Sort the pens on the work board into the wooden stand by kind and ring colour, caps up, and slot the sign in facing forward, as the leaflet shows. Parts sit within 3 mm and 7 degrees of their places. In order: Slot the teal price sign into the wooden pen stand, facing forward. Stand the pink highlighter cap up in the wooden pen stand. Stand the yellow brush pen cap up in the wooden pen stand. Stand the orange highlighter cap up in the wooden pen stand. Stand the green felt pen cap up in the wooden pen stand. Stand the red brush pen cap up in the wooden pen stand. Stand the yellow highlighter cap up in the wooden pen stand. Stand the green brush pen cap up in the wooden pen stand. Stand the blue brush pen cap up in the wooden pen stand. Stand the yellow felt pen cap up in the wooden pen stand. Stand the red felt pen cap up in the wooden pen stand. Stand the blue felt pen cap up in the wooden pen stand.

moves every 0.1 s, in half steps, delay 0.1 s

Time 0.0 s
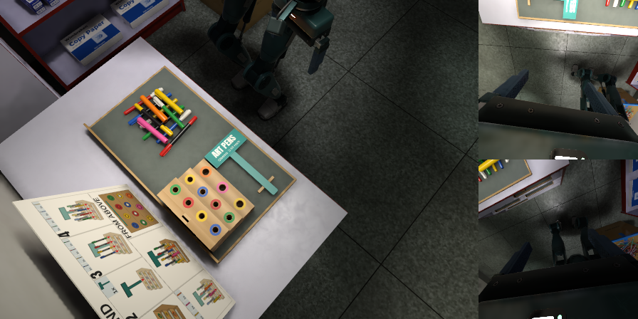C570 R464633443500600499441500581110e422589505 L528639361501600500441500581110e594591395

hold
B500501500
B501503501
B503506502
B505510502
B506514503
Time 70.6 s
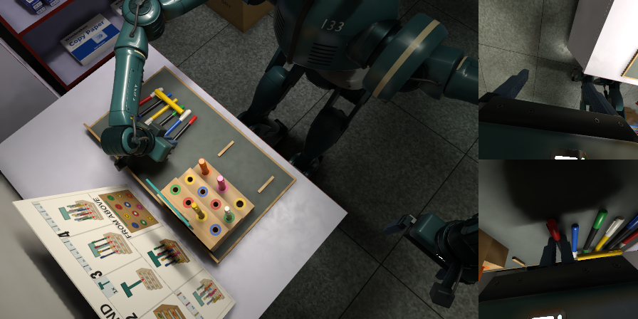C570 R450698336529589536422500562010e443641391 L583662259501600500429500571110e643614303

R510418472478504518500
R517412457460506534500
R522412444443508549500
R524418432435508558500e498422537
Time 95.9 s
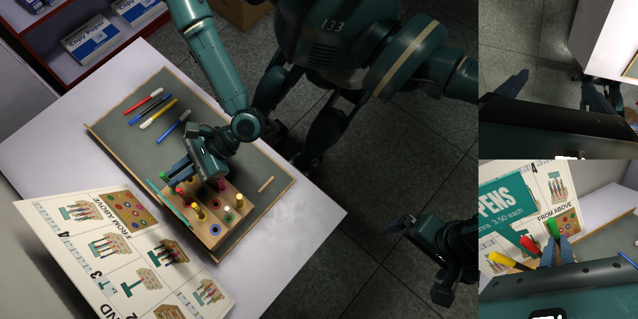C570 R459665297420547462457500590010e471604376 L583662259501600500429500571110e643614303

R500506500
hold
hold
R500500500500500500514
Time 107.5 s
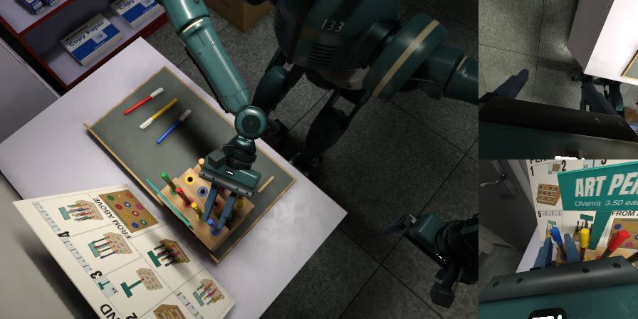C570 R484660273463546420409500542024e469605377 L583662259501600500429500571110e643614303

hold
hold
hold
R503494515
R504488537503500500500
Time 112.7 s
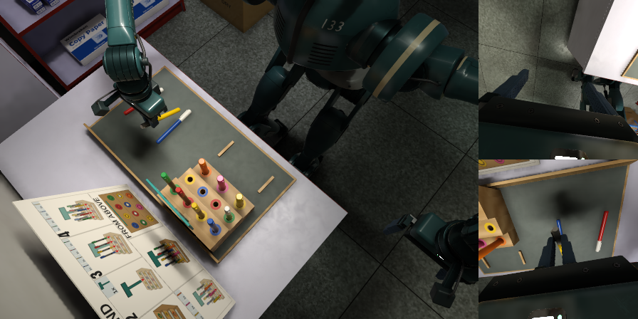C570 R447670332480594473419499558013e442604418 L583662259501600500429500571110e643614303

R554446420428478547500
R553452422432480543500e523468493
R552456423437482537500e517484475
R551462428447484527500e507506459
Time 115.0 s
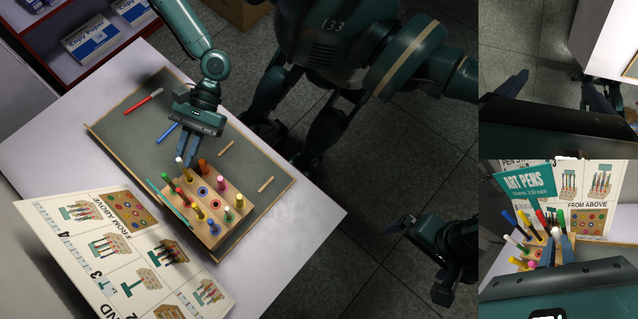C570 R466661305463547420409500542013e447603404 L583662259501600500429500571110e643614303

R500510500
R500512500
R502512501
R502512501
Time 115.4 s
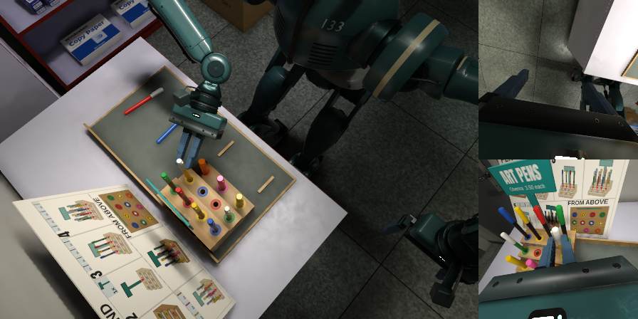C570 R466664305463546420409500542013e446605404 L583662259501600500429500571110e643614303

R500512500
R500512500
R500510500
R500510500
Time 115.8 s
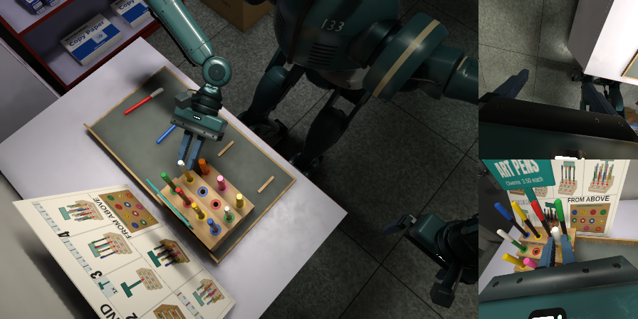C570 R466666305463547420409500542013e446606403 L583662259501600500429500571110e643614303

R500512500
R500512500
R500512500
R500510500
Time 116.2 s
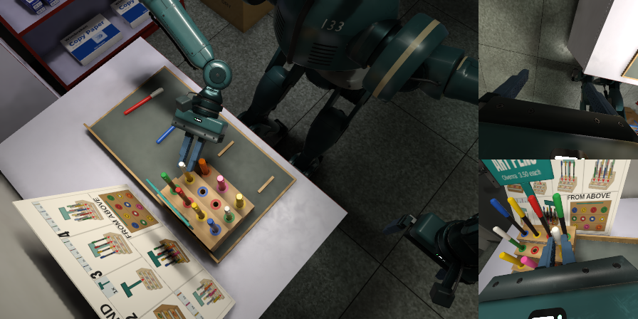C570 R466669305463547420409500542013e446608402 L583662259501600500429500571110e643614303

R500508500
hold
R500502500
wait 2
R499500502500500500511
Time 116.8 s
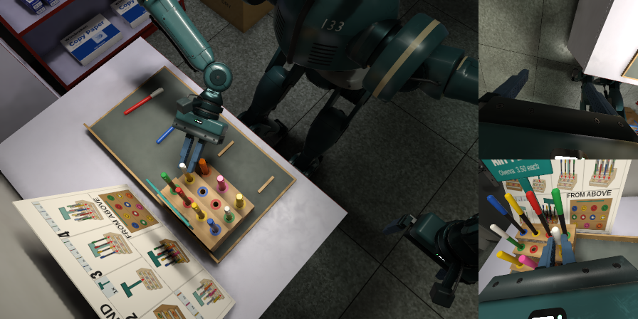C570 R466670305463547420409500542013e445609401 L583662259501600500429500571110e643614303

hold
hold
hold
hold
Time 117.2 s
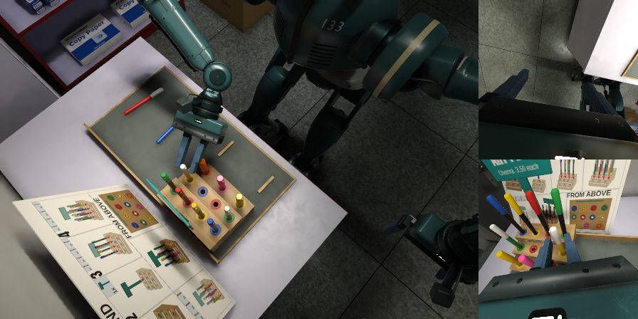C570 R466670305463547420409500542024e445609401 L583662259501600500429500571110e643614303

hold
hold
R506494512
R509488530503502500500
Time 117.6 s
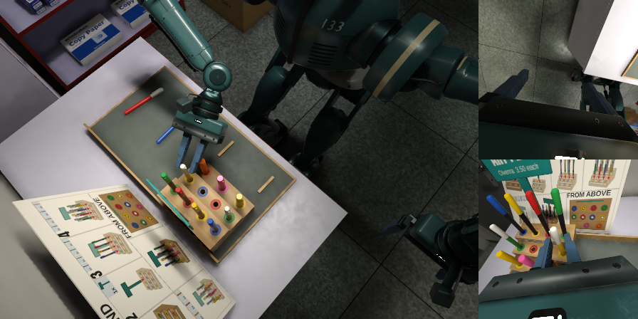C570 R466670305463547420409500542024e445608402 L583662259501600500429500571110e643614303

R507484562508520496500e512466517
R502486584515542491500e523456506
R496494582520564485500e534462481
R488502570523580478500e539474462
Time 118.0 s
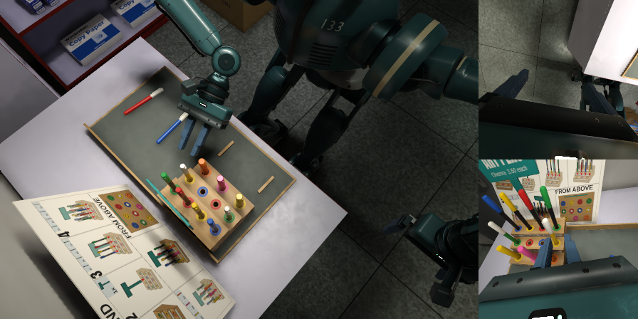C570 R467667320449555433420501561024e449601403 L583662260501600500429500571110e643614303

R486506558523586472500
R487508554520588469500
R484512551514588467500
R484512549508588465500
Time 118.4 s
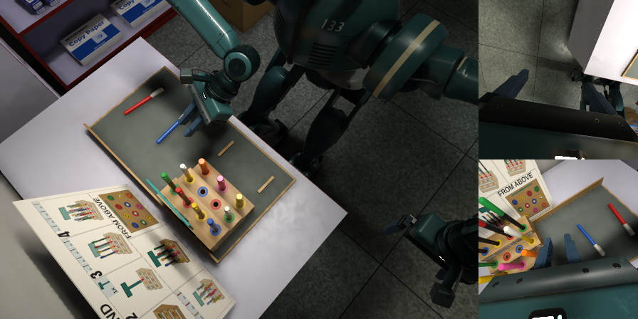C570 R464668333436575482474501596024e453601396 L583662259501600500429500571110e643614303

R482512547500586464500
R479514545494586467500
R478516544490586468500
R478516544485586470500e462520554
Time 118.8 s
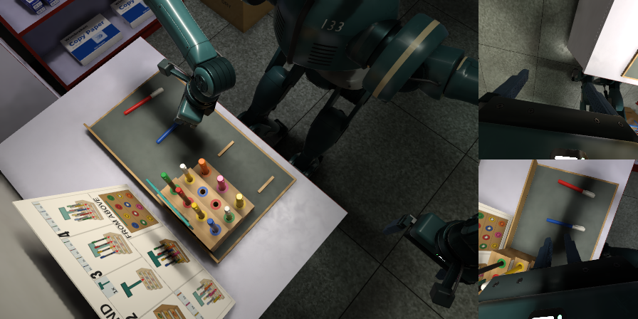C570 R459672344464591519547501588024e447607401 L583662259501600500429500571110e643614303

R476516542479586472500e461516571
R475516541474586479500
R475518544470584483500
R473518543469586488500
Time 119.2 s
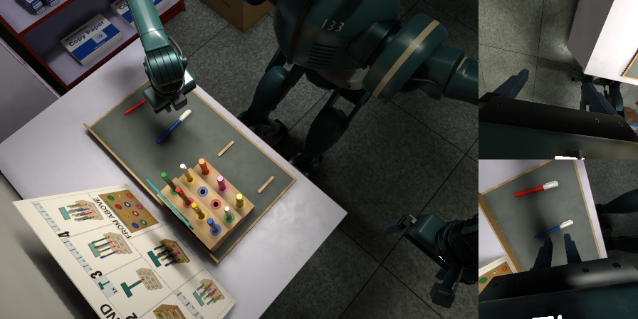C570 R454675353491598516588501548024e438611419 L583662259501600500429500571110e643615303

R473516543468586492500
R473518543466586498500
R473520543465586505500e500520608
R470522543467586509500e507520596
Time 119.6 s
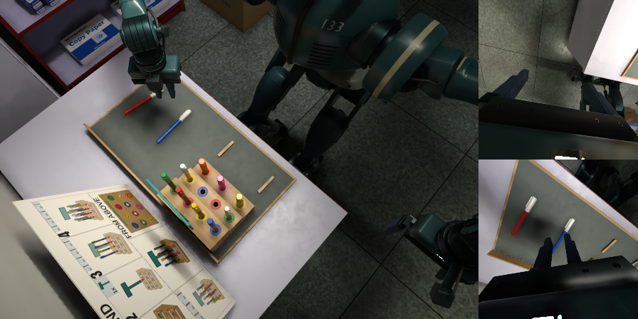C570 R448679362498600492599501483024e435617443 L583662259501600500429500571110e643615303

R469524545470582515500
R468530549473578517500
R467536548480562515500
R466538542488542511500
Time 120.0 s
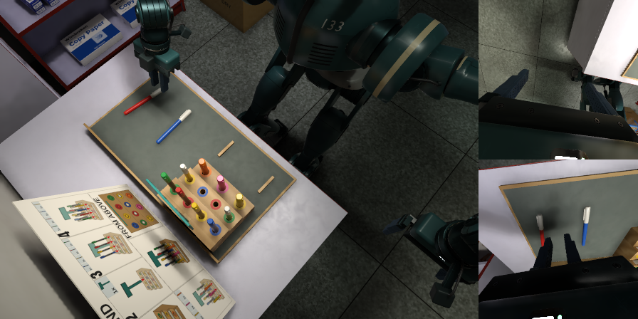C570 R440686374475594476568499427024e437624460 L583662260501600500429500571110e643614303

R475534528497520507500
R486524511500506503500
R493512502
Re499512502
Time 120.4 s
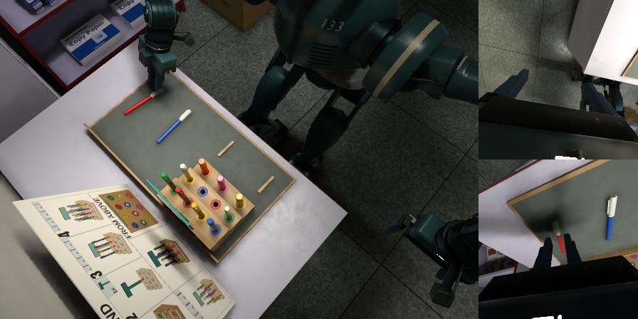C570 R436692378470592477561500421024e438628463 L583662259501600500429500571110e643614303

R500502500
hold
hold
hold
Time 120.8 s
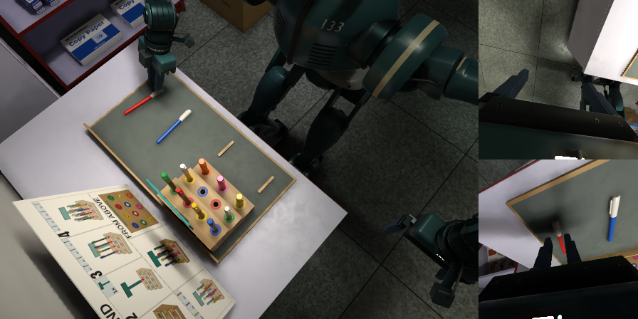C570 R436692378470592477561500421024e438629463 L583662259501600500429500571110e643615303

R496510499
R490520497501500498500
R489526494
R491528492
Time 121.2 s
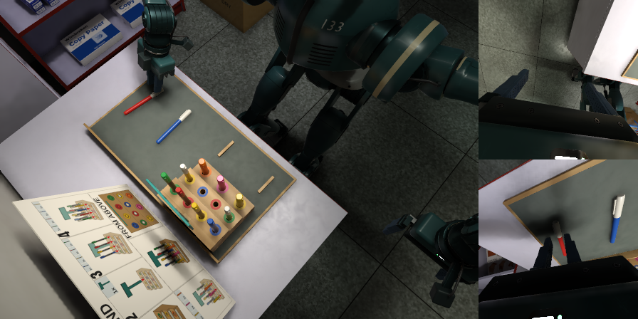C570 R434696377471593477561500421024e437630462 L583662259501600500429500571110e643615303

R492524494
R493520497500502500500
R495516496
R497512497
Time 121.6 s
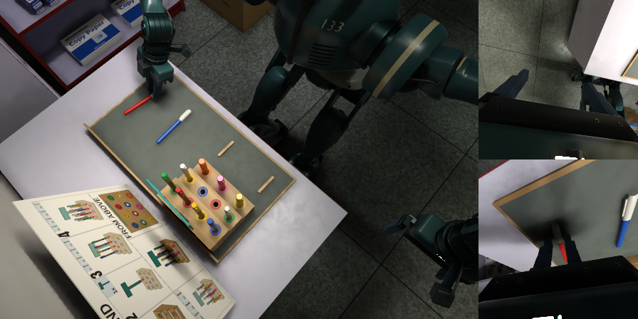C570 R433701376470593478561500421024e436631460 L583662259501600500429500571110e643615303

hold
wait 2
R500500500500500500476
hold
hold
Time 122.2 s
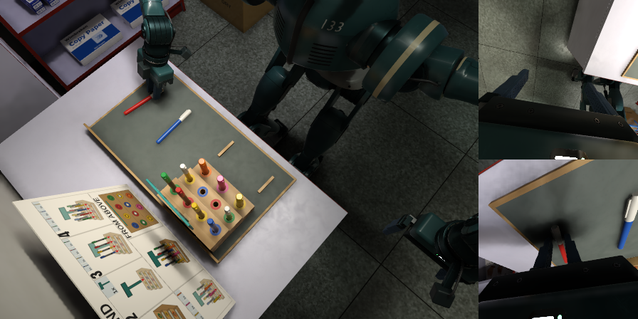C570 R433701376470593478561500421020e436631460 L583662259501600500429500571110e643615303

hold
hold
hold
R500492500
R500476500
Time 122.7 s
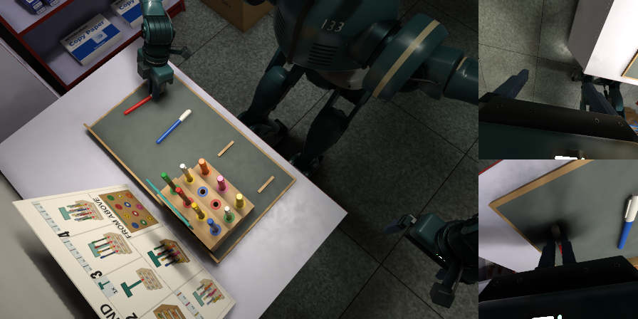C570 R433701376470593478561500421013e436631460 L583662259501600500429500571110e643615303

R503448497501494498500
R509420492504486495500e506474505
R518400484512470489500e503458493
R529392474519446482500e501448467
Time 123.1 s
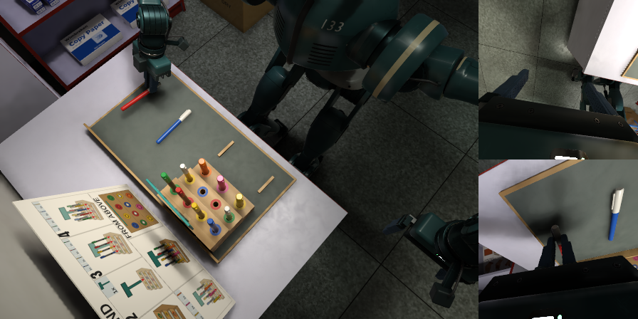C570 R434687375475594478567500426013e437625460 L583662260501600500429500571110e643614303

R540400463528428479500
R551418456534420481500
R557438451537416486500
R563454448540416491500
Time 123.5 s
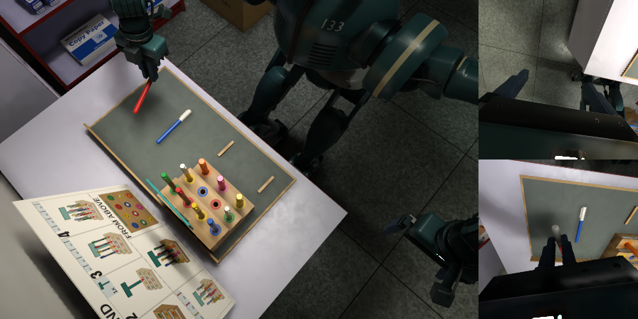C570 R445665365499600496598501480013e436613441 L583662260501600500429500571110e643615303

R565464445540416499500e522452361
R566470440539416506500e538456358
R564472436537416512500e556456360
R558474431536416516500e587440370
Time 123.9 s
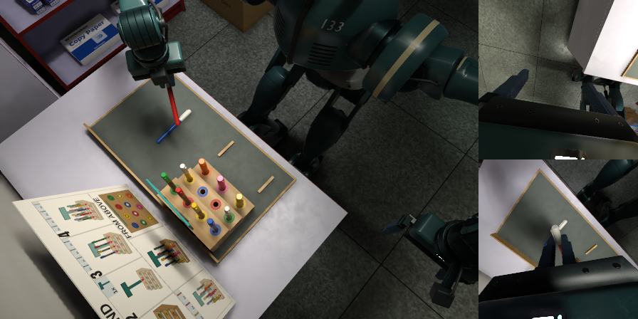C570 R458659353491597522593500536013e444603410 L583662260501600500429500571110e643614303

R551474428532416524500e612430390
R548474425526416529500e618442408
R540474422520416532500e611458430
R533476418517414537500e592474446
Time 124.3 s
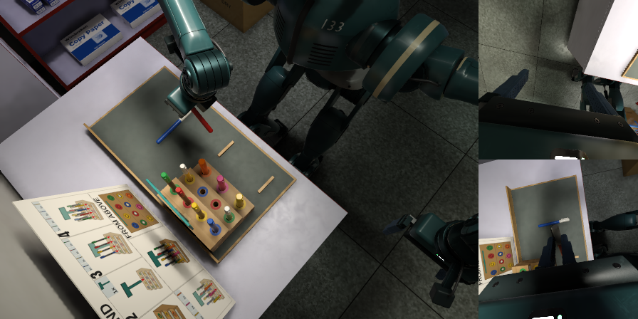C570 R471652335451583525546500589013e470591389 L583662259501600500429500571110e643615303

R527476416510416539500e570484464
R525476412504416539500e553486482
R520478411499414540500e528492494
R519482407491414539500e507492503
